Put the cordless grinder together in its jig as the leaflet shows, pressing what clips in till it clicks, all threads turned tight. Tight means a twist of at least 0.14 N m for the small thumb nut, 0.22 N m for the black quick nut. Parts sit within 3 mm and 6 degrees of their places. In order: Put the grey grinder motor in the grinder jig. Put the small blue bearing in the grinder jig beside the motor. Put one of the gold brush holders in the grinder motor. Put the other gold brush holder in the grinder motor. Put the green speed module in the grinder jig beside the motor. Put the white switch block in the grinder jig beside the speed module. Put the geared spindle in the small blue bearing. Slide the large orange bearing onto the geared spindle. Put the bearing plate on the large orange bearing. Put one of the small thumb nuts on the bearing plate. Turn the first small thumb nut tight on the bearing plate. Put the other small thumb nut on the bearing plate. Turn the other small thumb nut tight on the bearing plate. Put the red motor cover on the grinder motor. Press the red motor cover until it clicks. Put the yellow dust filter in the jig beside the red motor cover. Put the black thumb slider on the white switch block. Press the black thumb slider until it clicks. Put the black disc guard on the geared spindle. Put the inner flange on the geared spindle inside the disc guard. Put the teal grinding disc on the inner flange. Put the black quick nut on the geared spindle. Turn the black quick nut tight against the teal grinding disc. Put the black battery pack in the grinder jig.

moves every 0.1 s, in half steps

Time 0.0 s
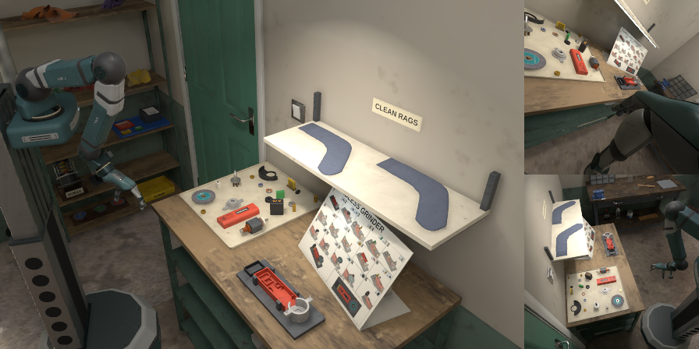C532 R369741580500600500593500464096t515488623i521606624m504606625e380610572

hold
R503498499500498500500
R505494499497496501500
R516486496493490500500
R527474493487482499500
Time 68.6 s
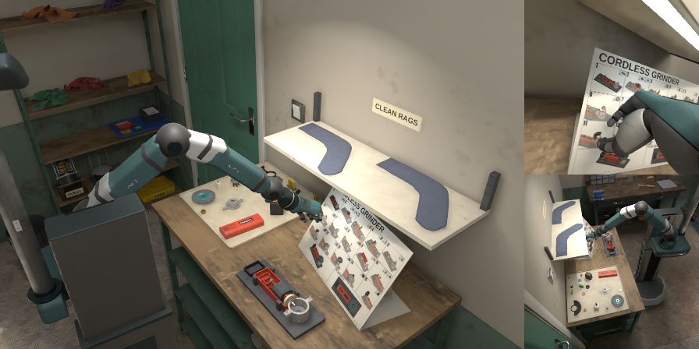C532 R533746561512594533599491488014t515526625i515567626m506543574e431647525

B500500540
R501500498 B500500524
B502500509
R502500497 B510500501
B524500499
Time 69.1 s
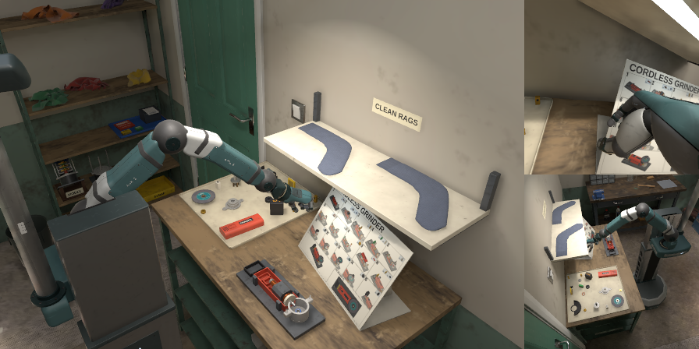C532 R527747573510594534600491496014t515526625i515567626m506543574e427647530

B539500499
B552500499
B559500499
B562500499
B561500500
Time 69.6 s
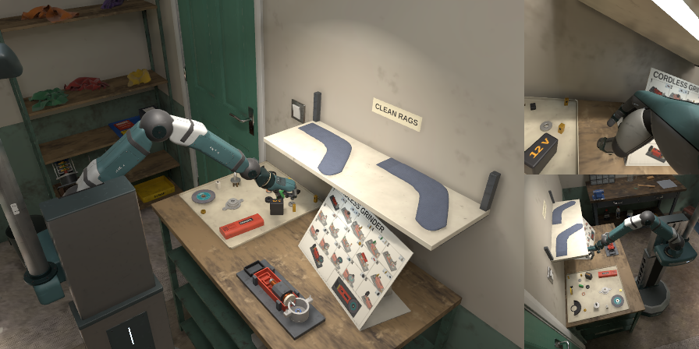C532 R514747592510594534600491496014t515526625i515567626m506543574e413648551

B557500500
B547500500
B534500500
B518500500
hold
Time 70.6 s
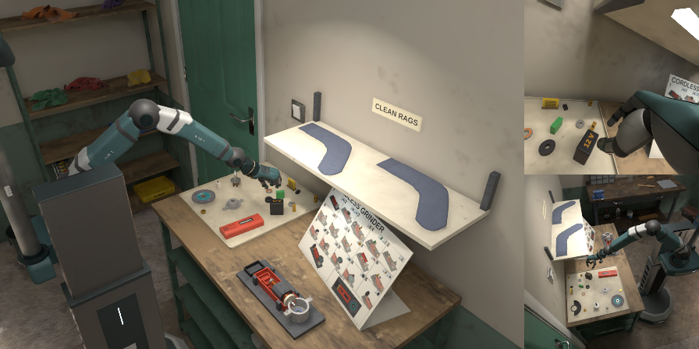C532 R500747612510594534600491496014t515526625i515567626m506543574e401647568

hold
R505504503
R513512506
R532528513
R550546518
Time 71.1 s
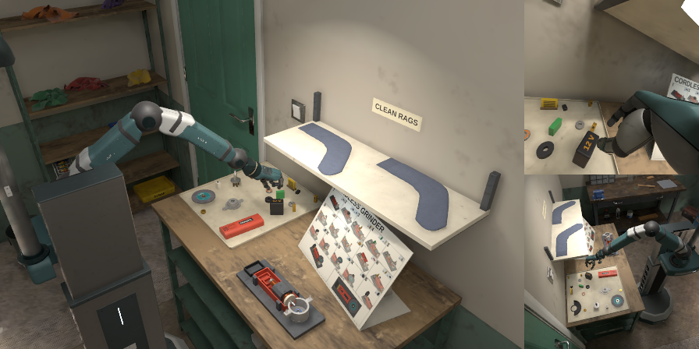C532 R502748612510594534600491496014t515526625i515567626m506543574e403651569

R566560526
R573566530
R569564528
R561556523
R542536516
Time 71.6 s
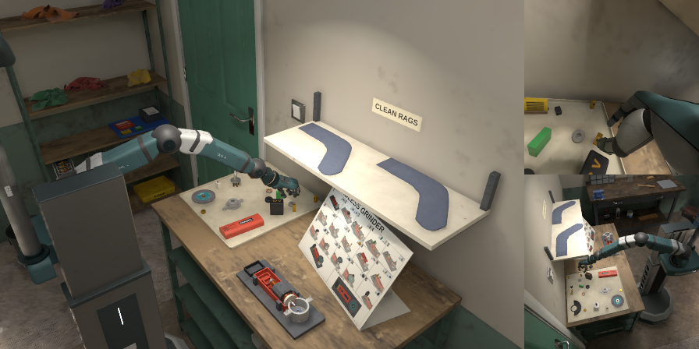C532 R520764619509594534600492496014t515526625i515567626m506543574e415675573

R524520507
R510506503
hold
hold
hold
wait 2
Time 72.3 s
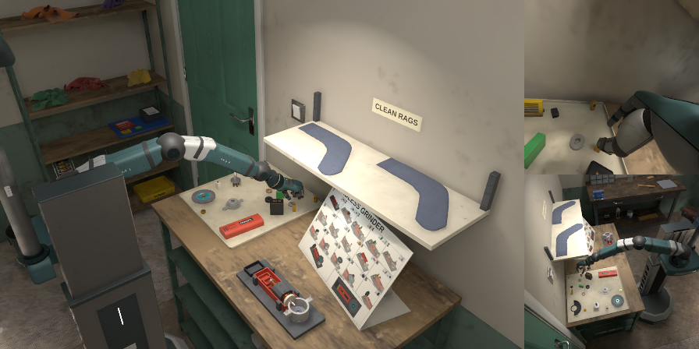C532 R523767621510594534600491496014t515526625i515567626m506543574e416680574

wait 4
R500504500498498499500
R500510500
R500522500498498499500
R500532500498498499500
R500534500497496501500
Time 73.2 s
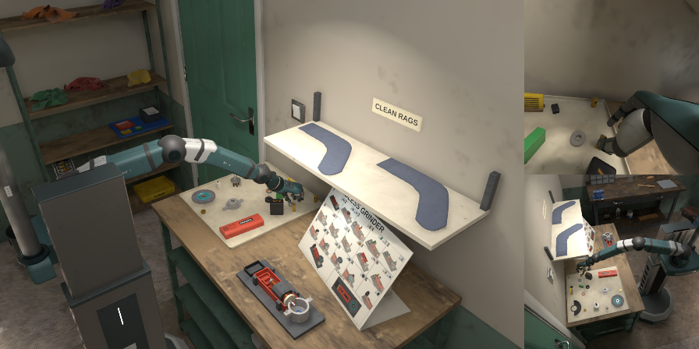C532 R523770620510594533600491497014t515526625i515567626m506543574e417683574

R498530499497498501500
R500520500
R498514499
R500506500
hold
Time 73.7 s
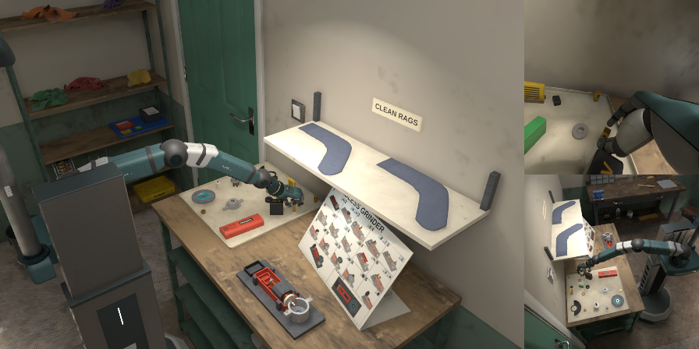C532 R523776620509594532600491498014t515527625i515567626m506543574e417687574

hold
Rt500505500i500494500
hold
Rt500505500i500493500
Rt500505500i501493500
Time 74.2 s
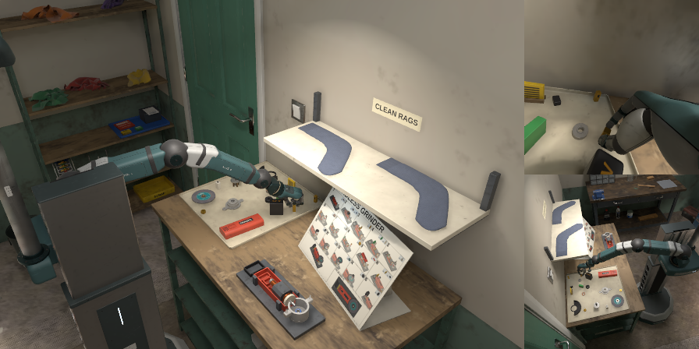C532 R523776620509594532600491498007t515531625i515562626m506543574e417687574

Rt500505500i501493500
Rt500505500i501493500
Rt500502499i500496499
Rt500505498i501493497m500500499
Rt501508497i502491496m500500497
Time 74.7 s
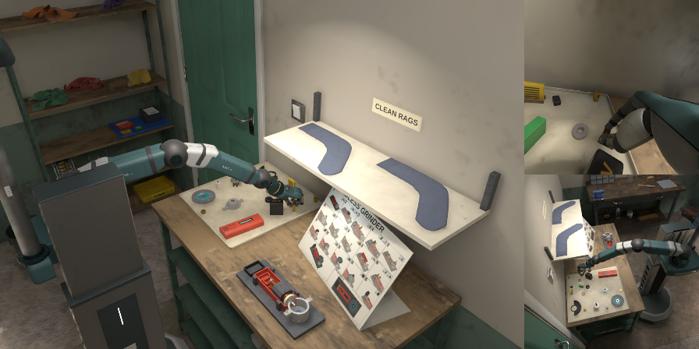C532 R523776620509594532600491498002t515533625i516556626m506543574e417687574

Rt501509497
R500498500t501510497m500500497
R500492500t501509498m500500497
R500480500m500500497
R498458499
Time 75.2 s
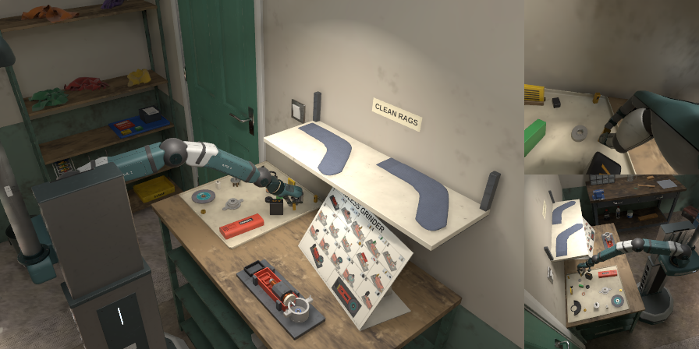C532 R523773620509594532600491498001t515534625i517556626m506544569e417686574

R497438498i501491497m500500497
R490426497498498499500
R479424492495496501500
R455436482489492503500m500500497
R429454474485488505500
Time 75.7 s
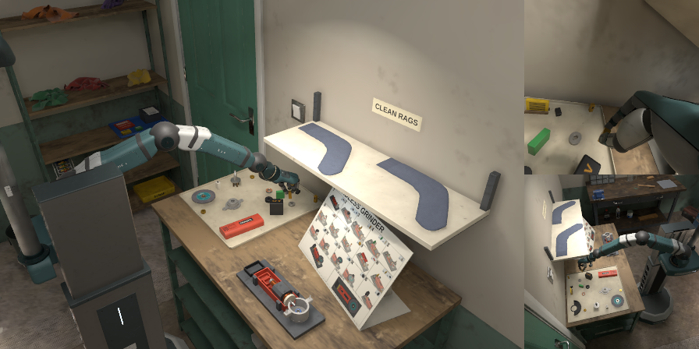C532 R517757618507596528600491503001t515534625i516556626m506544565e413670573

R409474466482484506500
R401488463480480506500m500501498
R396498460479478508500
R396500460479478508500
R393502461478478510500
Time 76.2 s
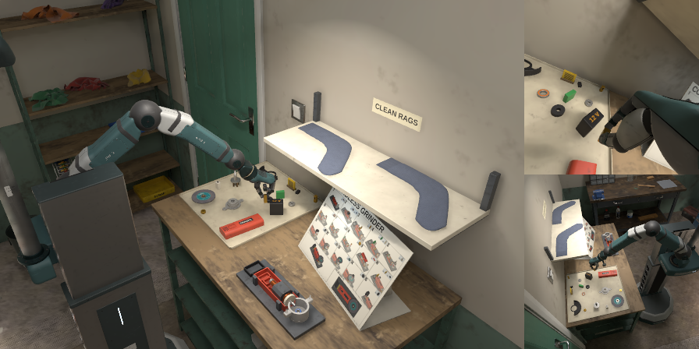C532 R491754607499599512598498520002t515534625i516556626m506545563e401649569

R395500464478476510500
R406500473478472510500
R418500485478470510500
R430502495477468512500
R442502502478466510500
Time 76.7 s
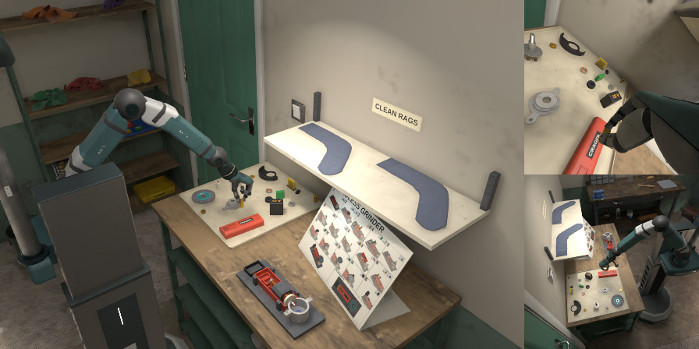C532 R469754602491599491589512543002t515534625i516556626m506545563e391638567

R453502509479466511500
R458502515480466509500
R465500519482466510500
R468500522482466510500
R471500525483466508500
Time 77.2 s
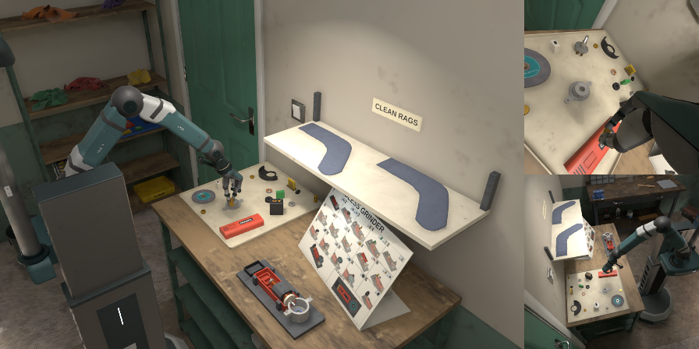C532 R461754604489596473573526563002t515534625i516556626m506545563e389637569

R473500526485466510500
R474500524485464510500
R472502523485464510500t502509497
R474502524486464508500
R474502524488466509500
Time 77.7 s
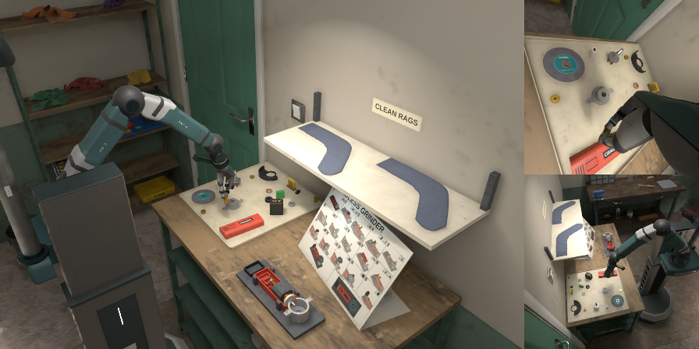C532 R453755610494590457545541579002t516534624i516556626m506545563e388638574

R474500524488466509500
R472500523488464509500
R472500523488464509500
R472500523488464509500
R472502523488464512500
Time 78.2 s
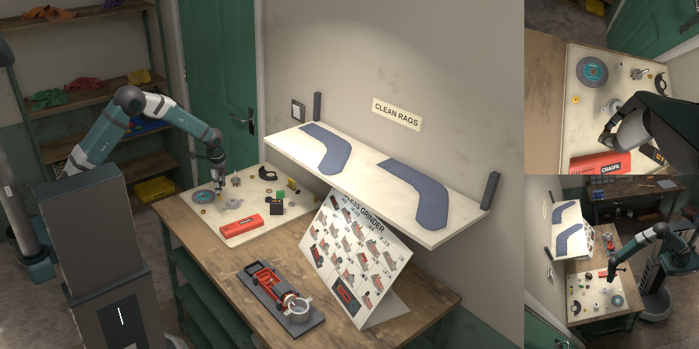C532 R447754615501585447519552584002t516534624i516556626m506545563e387640579

R473502521488464512500
R473500521489464510500
R473500521489464510500
R471500520491464511500
R472502518491464511500
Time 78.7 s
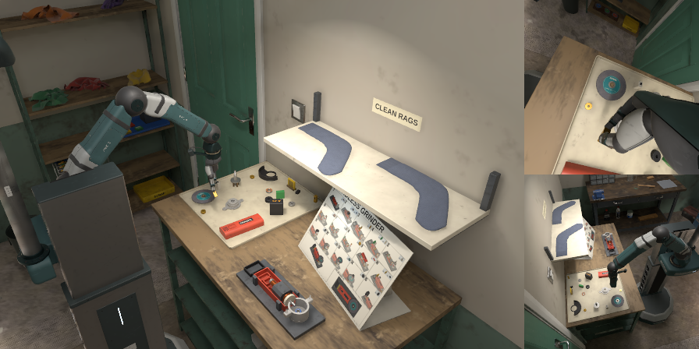C532 R440755621513580441484560578002t516534624i516556626m506545563e387643584

R474500519491464511500
R474500519491464511500
R473500521493464512500
R471500520492464514500
R472500518492464514500
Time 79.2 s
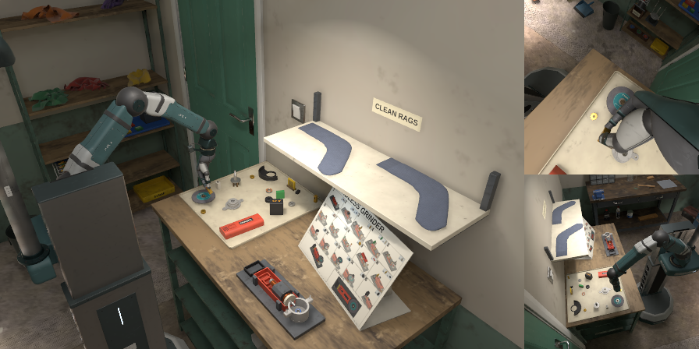C532 R434755626523578441454562563002t516534624i516556626m506545563e385645590

R474500519492464514500
R474500519493464515500
R472500518493464515500
R473502517493464515500
R475500518493466515500
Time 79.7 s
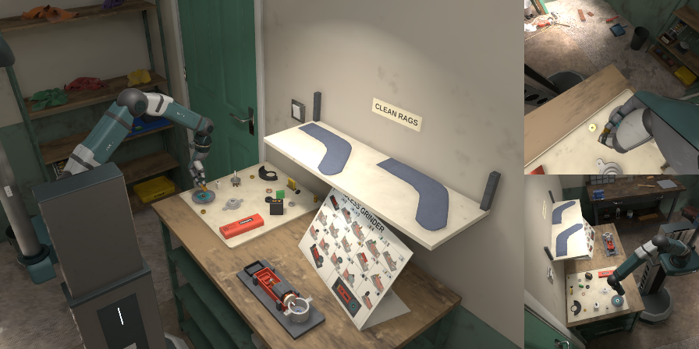C532 R427755631532578446429558541002t516534624i516556626m506545563e384649595

R475500518495466516500
R474500519495464516500
R472500518495464516500
R472498518494466517500
R473500517494466517500
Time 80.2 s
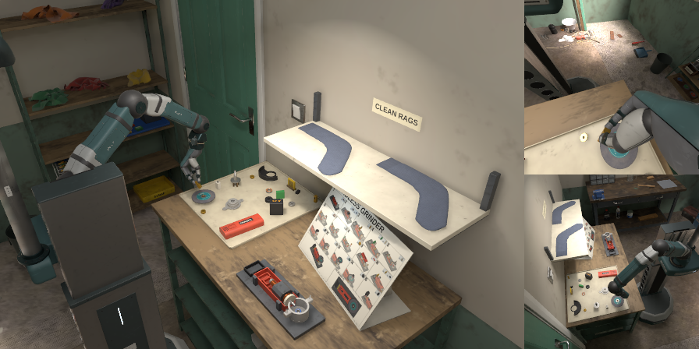C532 R421755636536580452414549516002t516534624i516556626m506545563e382653600

R475500518496466518500
R475500518496466518500
R477498519495468520500
R478498517495468520500
R482500515495470520500
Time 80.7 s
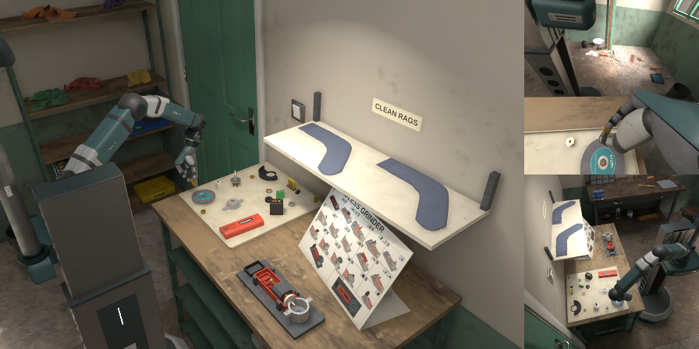C532 R415755641535585460406532484002t516534624i516556626m506545563e380657606

R490500508497480512500
R496500502
hold
R500500500500500500500i501492498
R500500500499498502500
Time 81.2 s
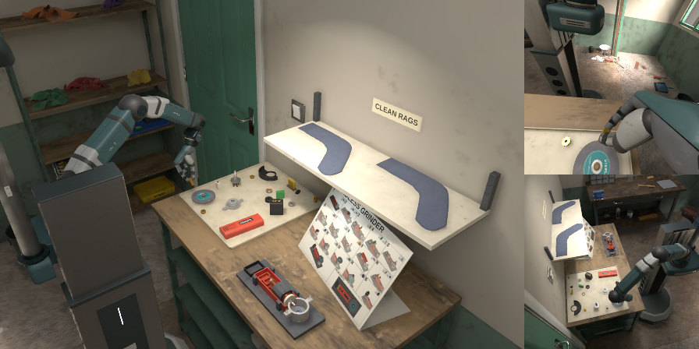C532 R414755642534586462406527478001t516534624i516557626m506545563e380659607

R496500502498488511500
R492498505496478518500
R491500506497472524500
R495500504496472526500
R499498502497472528500
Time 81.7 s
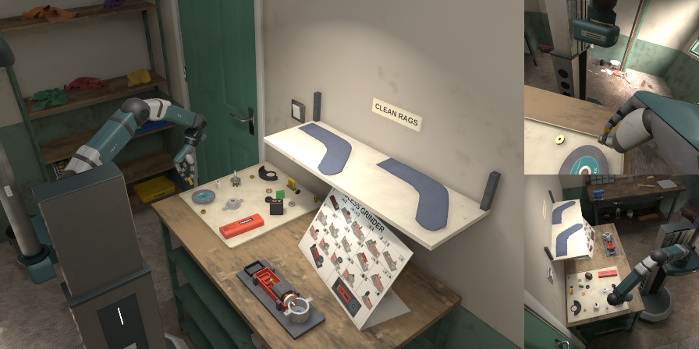C532 R412755643526590466409510459001t516535624i516557626m506545563e380664610

R502498501497474528500
R502500501498476527500
R502500501497480524500
R500500500499486518500
R500500500499494509500
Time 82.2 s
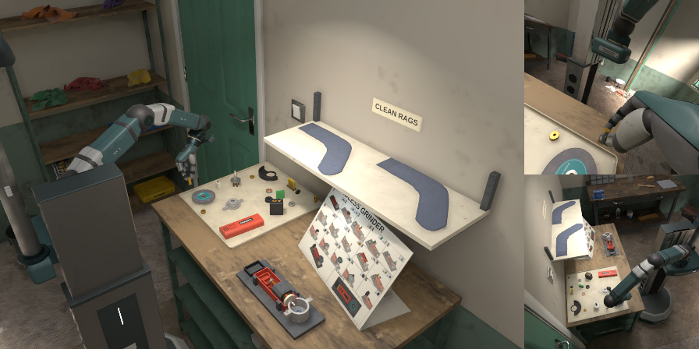C532 R412755643512594468418491444001t516535624i516557626m506545563e382671612

hold
hold
R500500500500500500500
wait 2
B496500500
B489500500
B481500500
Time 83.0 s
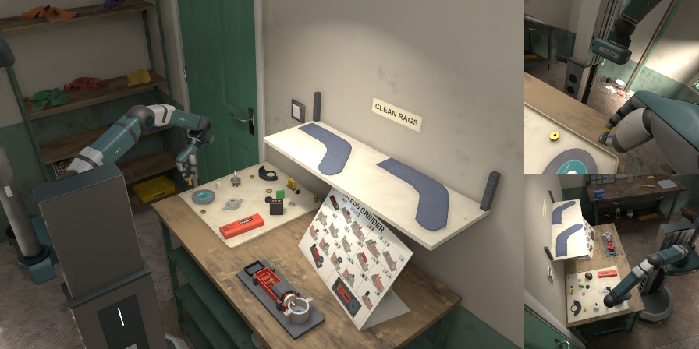C532 R413755642512594467418491444001t516535624i516557626m506545563e384671611

B473500499
B466500499
B459500499
B452500500
B445500499
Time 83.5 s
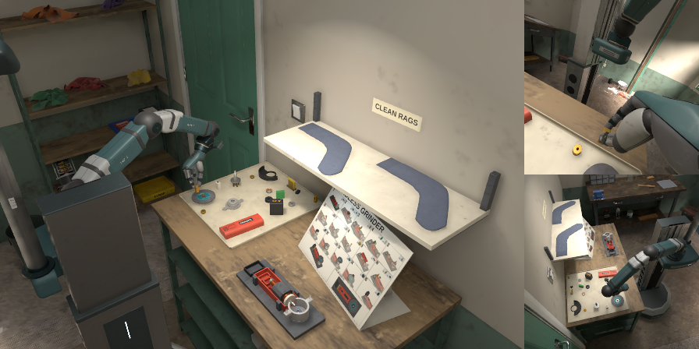C532 R424755627512594467418491444001t516535624i516557626m506545563e394671596

R501498498 B440500499
B435500499
B431500499
B428500499
B426500499
